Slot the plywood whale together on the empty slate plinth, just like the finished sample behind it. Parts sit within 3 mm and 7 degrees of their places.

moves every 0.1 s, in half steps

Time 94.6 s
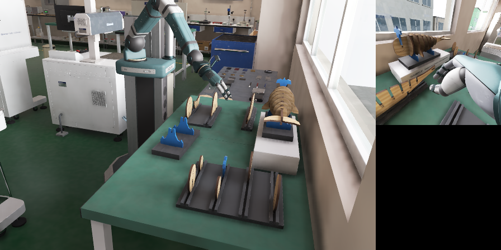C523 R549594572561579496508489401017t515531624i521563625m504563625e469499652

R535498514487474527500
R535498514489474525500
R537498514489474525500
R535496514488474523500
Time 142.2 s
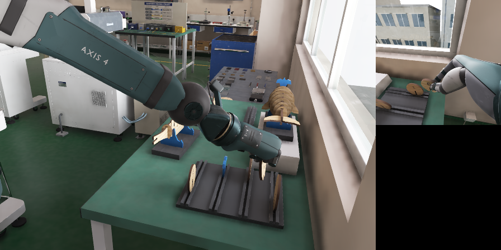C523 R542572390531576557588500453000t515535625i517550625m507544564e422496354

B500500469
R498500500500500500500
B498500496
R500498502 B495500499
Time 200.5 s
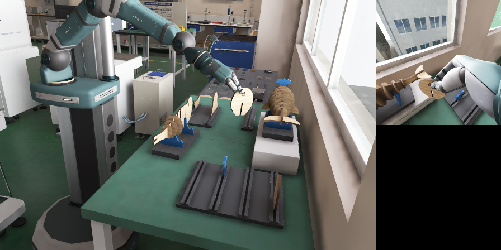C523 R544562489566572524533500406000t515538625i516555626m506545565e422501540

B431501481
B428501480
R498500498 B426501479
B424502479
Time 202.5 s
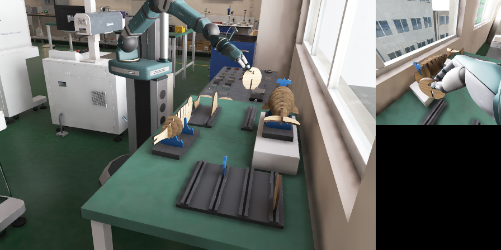C523 R569562569570572505508500400000t515538625i516555626m506545565e465501651

B474500494
B480500496
B486500496
hold
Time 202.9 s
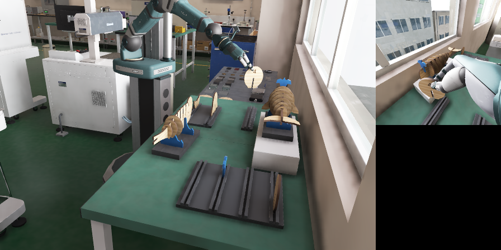C523 R572562575570572505507500400000t515538625i516555626m506545565e469501658

hold
hold
hold
hold
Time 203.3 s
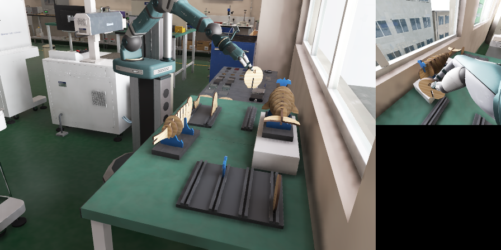C523 R572562574570572505507500400000t515538625i516555626m506545565e469501658

hold
R496500498 B500500500
R486500484500504500500
R471498469500506500500
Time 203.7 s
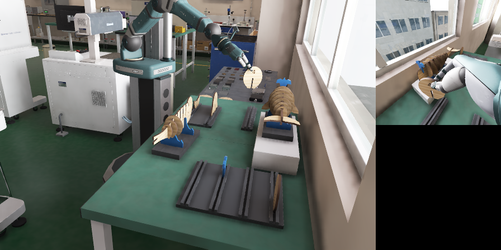C523 R570562572570572504505500400000t515538625i516555626m506545565e469501658

R453500449500510500500
R438500435500514498500
R427500428500516498500
R421498427500516498500
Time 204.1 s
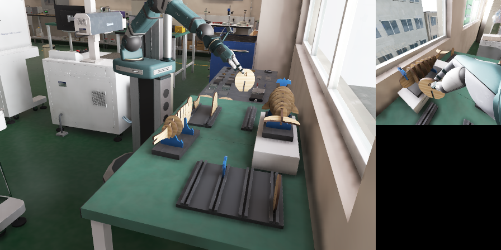C523 R559562561570571498497500400000t515538625i516555626m506545565e465501654

R419498429500516500500
R417500431500516500500
R414500433498516500500
R412500433498516500500
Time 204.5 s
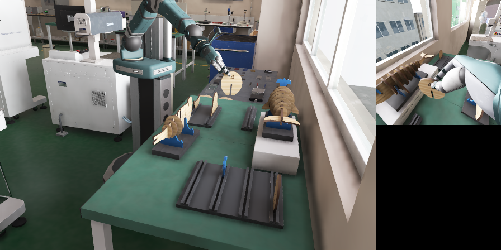C523 R541562545570571489484500401000t515538625i516555626m506545565e459501650

R410500436500516500500
R408500438500516498500
R405500442500516498500
R405500444498516500500
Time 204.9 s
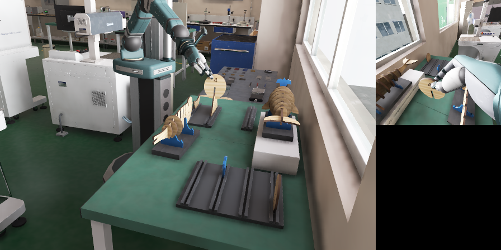C523 R522562532569570481473500404000t515538625i516555626m506545565e453501646

R405500448498516500500
R403500450500516498500
R400500453500516498500
R400502455500516500500
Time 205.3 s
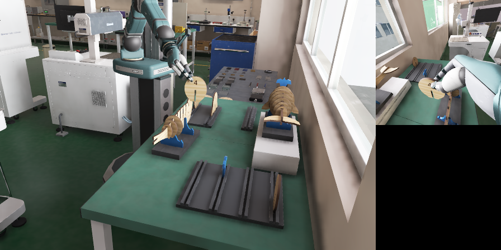C523 R503562522567569473462500408000t515538625i516555626m506545565e447501642

R404508460500516500500
R411516465498514500500
R442532478498510500500
R475540491500504500500
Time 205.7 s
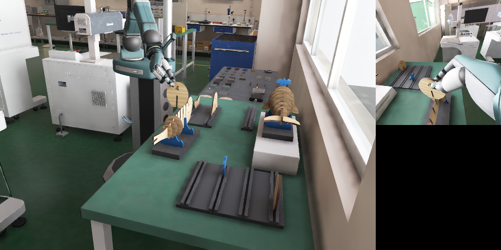C523 R488567516565569467455500411000t515538625i516555626m506545565e441503639

R496530500
R498514500
hold
hold
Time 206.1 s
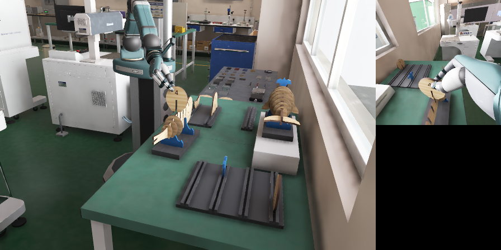C523 R488570516564569467455500411000t515538625i516555626m506545565e441504638

hold
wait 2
R500500502498500500500
R502506502494498501500
R502516502
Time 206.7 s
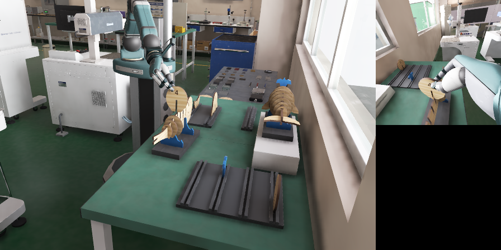C523 R488570516564569467455499411000t515538625i516555626m506545565e441504638

R500528502
R500536500
R500538500
R500540500
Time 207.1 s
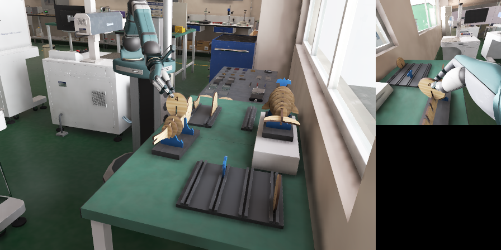C523 R488577516564569466455497411000t515538625i516555626m506545565e442506637

R500538500
R500534500
R500526502t500507498i501491497
R500516502
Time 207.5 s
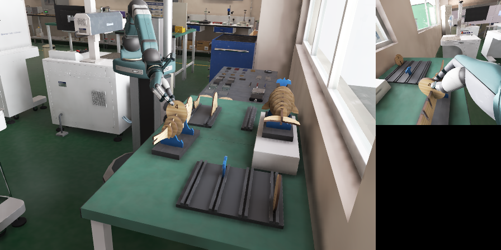C523 R488584516564569466455497410000t515538625i516555626m506545565e443509635

hold
hold
R498500500
hold
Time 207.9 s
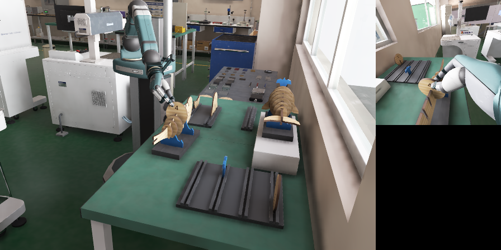C523 R488585516564569466455497411000t515538625i516554626m506545565e443510634

hold
hold
R500500500502502498500
R498504500
R498520500
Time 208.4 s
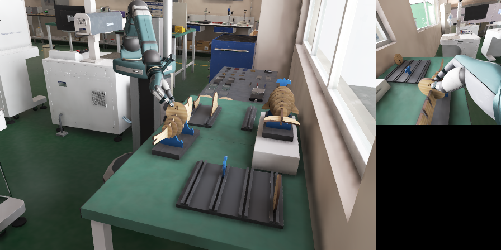C523 R488585516565568466455499411000t515538625i516554626m506545565e443510634

R498534500
R500542500
R500538500
R500526500
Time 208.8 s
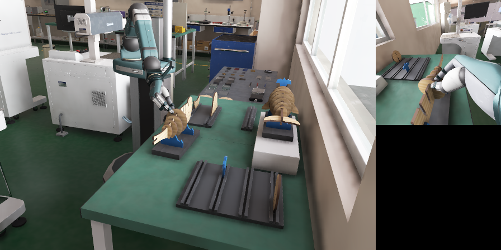C523 R488593516565568466455499411000t515538625i516554626m506545565e443514632

hold
hold
R498500502
hold
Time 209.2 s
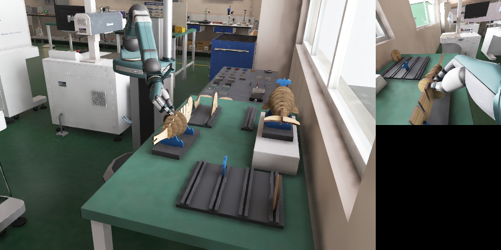C523 R488594516565568466455499411000t515538625i516554626m506545565e443514632

hold
R500500500t501505498i501494498
Rt500502499i500498499
Rt500499500i500501500
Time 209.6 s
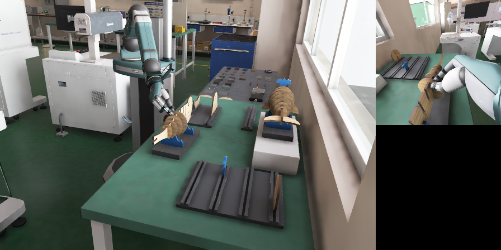C523 R488594516565568466455499411000t515537625i516554626m506545565e443514632

Rt500497500i500503500
Rt500495500i499505500
Rt500494500i499507500m500500502
Rt500497500i499505500m500499506
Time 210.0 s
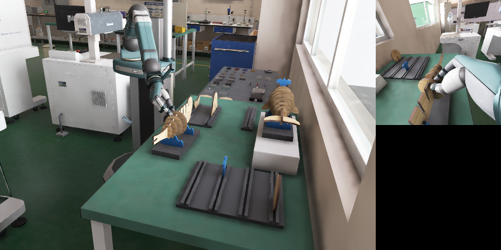C523 R488594516565568466455499411004t515533625i516559626m506545565e443514632

Ri500502500m500499505
R498496500t501501500m500501504
R494484503m500500502
R489466507500500502500t501499500i500501500m500500502
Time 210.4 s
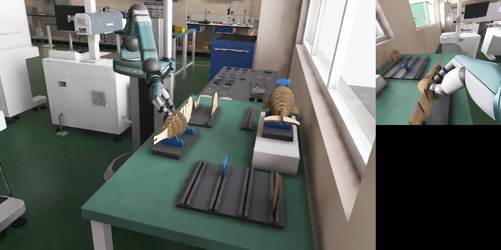C523 R487593516564568466455499411006t515532625i516561626m507545571e443513632

R492446515499496506500
R502438522497492512500m500500502
R515454532496484520500t500499500
R524476541495478526500
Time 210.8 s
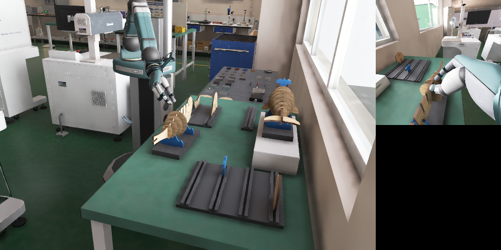C523 R487583520561573468460493408008t515531625i516562626m507544573e442505637

R529492545495474530500m500499501
R529496547495474530500
R527498547495474530500
R527498547493472529500
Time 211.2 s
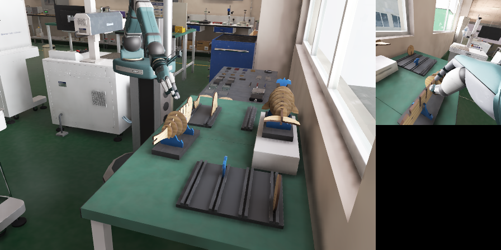C523 R492582530550583476480483403007t515531625i516562626m507544574e443500642

R525496547493472529500
R525498547493472527500
R525498547493474527500
R523498547493472527500
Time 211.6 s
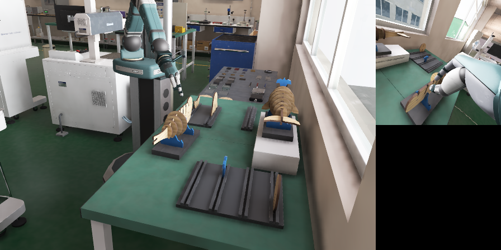C523 R496582540536591479503476403007t515531625i516562626m507543574e445496647

R523498549493472527500
R521498548493472527500
R521500548493472527500
R521498548491472527500
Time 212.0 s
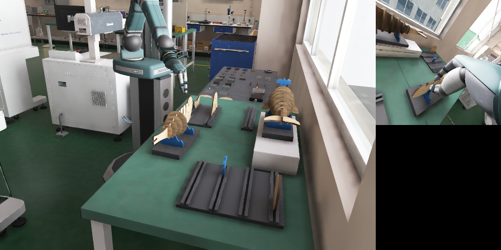C523 R500582549522595479528474408007t515531625i516562626m507543574e446492652

R519500548491472525500
R517498548491472525500
R517500548491470525500
R517500548491470525500
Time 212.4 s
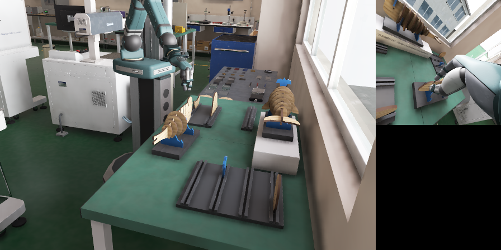C523 R503582559508597476550475417007t515531625i516562626m507543574e446488657

R515502550491470525500
R513500548489470525500
R513500550489470525500
R513500550490470523500
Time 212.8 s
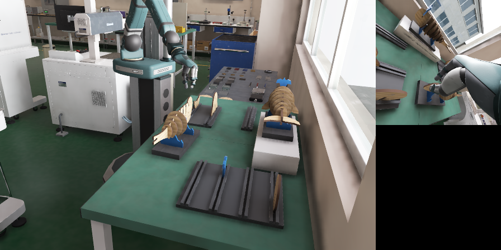C523 R505582568497595469571480432007t515531625i516562626m507543574e446485663

R511500549492470523500
R509500547490470523500
R509502547490470523500
R509504547490470523500
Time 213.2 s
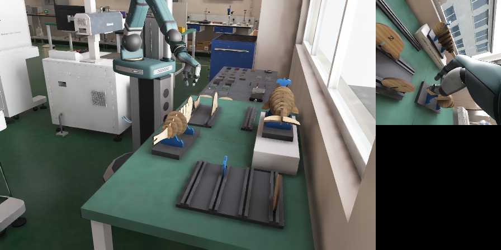C523 R507582578489591460586489450007t515531625i516562626m507543574e446482668

R507516547490470523500
R505530545490472521500
R503544532492480515500
R502550518495490508500
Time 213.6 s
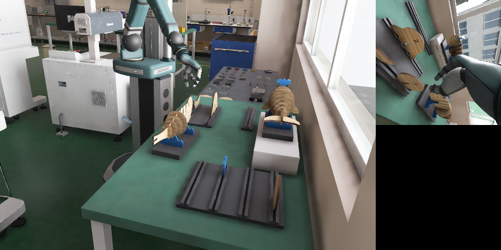C523 R507587586485586451595499468007t515531625i516562626m507543574e447482670

R501536506
R502516502
R502502500500500500500
hold
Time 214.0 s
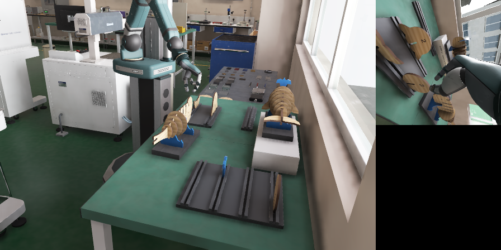C523 R508592587485585450595499470007t515531625i516562626m507543574e449483668

hold
R500510500
R500520500
R500530500
